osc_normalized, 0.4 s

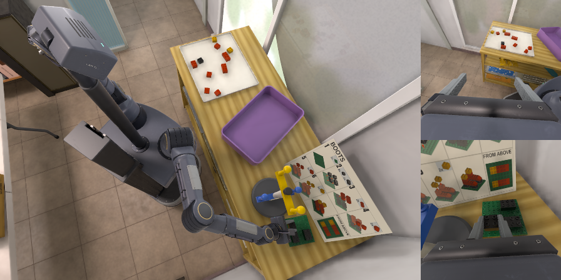R 60 -837 68, 57 -58 -59, -72 -70 0, 30. L 216 423 318, 71 -34 -62, -43 -90 0, 110. Base. Camera -153 -482 1156, 31 18 -94, 56 -83 2

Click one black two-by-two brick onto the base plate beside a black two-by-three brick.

[0.078, -0.078, -0.029, 0.000, 0.000, 0.000, 1.00, 0.000, 0.002, -0.001, 0.000, 0.000, 0.000, -1.00, 0.000, 0.000, 0.000]
